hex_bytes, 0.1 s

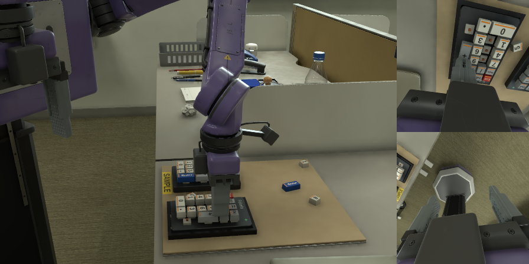R -205 196 421, 0 100 0, -57 0 -82, 94. L 37 412 597, 1 100 0, -9 0 100, 4. Base. Camera 466, 0 40 91, 100 1 0

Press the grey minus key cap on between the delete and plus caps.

8008008008008008000007FF800819800800800ED7800800800
